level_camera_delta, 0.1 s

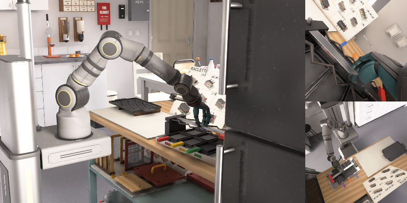R 205 442 1544, 6 100 2, 77 -6 63, 17, tips 13 24 104, 21 54 105, 5 54 105. Base. Camera 1409, 0 22 98, 100 0 0

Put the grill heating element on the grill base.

R500504499501500499485t502518494i499492497m500492497 B500500500
